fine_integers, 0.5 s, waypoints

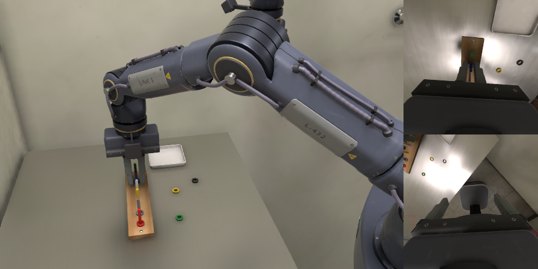R 445 20 1089, 0 0 -100, 0 -100 0, 110. L 628 235 886, 0 0 -100, -71 -71 0, 15. Camera 106 750 1411, 48 -72 -50, -83 -56 0
44506,1957,108853,31409,12,-25,11000,62812,23484,88601,28992,-12036,-54,1515

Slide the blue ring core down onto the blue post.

44488,1968,108857,31415,13,-10,11000,62809,23461,87426,29042,-12063,-14,2615
